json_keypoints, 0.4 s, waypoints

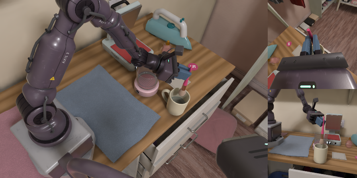R 443 -200 243, 60 -71 -38, -76 -64 0, 9. Camera -37 -370 792, 45 38 -81, 68 -73 3
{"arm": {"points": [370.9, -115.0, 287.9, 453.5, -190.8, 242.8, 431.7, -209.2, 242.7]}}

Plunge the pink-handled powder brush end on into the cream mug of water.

{"arm": {"points": [373.2, -118.1, 221.5, 453.4, -194.3, 173.6, 435.0, -209.9, 173.5]}}
